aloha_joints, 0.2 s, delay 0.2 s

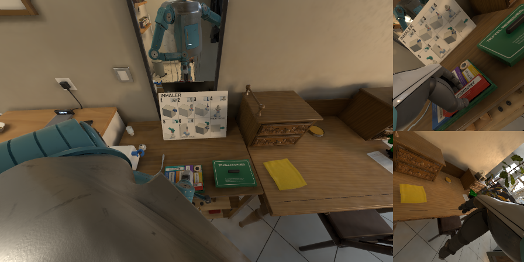R joints 29 62 -9 120 56 -87 30, 451 -370 344, 0 0 -100, 100 0 0, 96, tips 15 -12 123, 21 106 124, 4 106 125. L joints -4 40 -56 124 -20 -98 107, 241 236 44, 0 0 -100, -70 -72 0, 24, tips 15 -25 124, 21 -64 125, 4 -64 125. Torso joints 432. Base. Head 42 48. Camera 91 53 688, 50 45 -74, 67 -74 0
[-0.066, 0.690, -0.985, 2.159, -0.357, -1.711, 1.872, 0.25, 0.015, -0.025, 0.124, 0.021, -0.064, 0.125, 0.004, -0.064, 0.125, 0.501, 1.085, -0.163, 2.090, 0.972, -1.511, 0.529, 1.00, 0.015, -0.012, 0.123, 0.021, 0.106, 0.124, 0.004, 0.106, 0.125, 0.432, 0.000, 0.000, 0.000, 0.732, 0.830]

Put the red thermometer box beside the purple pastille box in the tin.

[-0.067, 0.686, -0.986, 2.144, -0.360, -1.700, 1.876, 0.09, 0.017, -0.039, 0.121, 0.020, -0.053, 0.122, 0.004, -0.060, 0.123, 0.502, 1.084, -0.164, 2.089, 0.972, -1.512, 0.529, 1.00, 0.015, -0.012, 0.123, 0.021, 0.106, 0.124, 0.004, 0.106, 0.125, 0.432, 0.000, 0.000, 0.000, 0.732, 0.830]
